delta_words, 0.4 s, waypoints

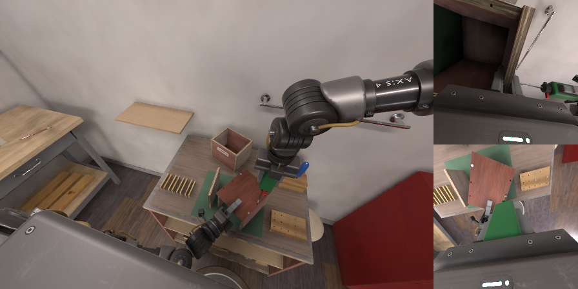R 166 453 269, 0 100 0, 96 1 -29, 42. L 89 644 276, 73 0 68, 0 -100 0, 11. Base. Camera 805, 0 73 69, 100 0 0

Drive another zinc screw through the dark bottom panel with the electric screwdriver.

R right 1 down 12 near 1 close 10 L down 1 near 1 tipaway 0 close 11 B500500500
